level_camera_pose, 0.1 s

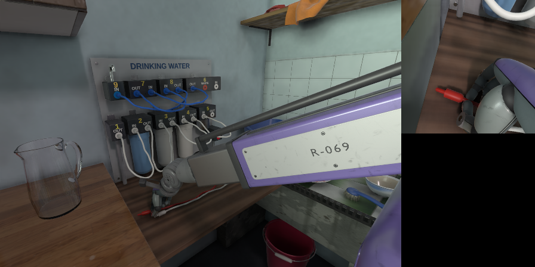R -184 465 539, -31 93 -21, -28 13 95, 0, tips 18 39 104, 19 55 104, 7 33 80, -9 30 72, -16 31 63. Base. Camera 462, -1 31 95, 100 3 0
R454616385469593479472513595000t500500500i500500500m500500500r500500500l500500500 B500500500

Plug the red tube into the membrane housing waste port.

R456613385468592477476515596000t501512493i503489492m500499496r500499497l500499496
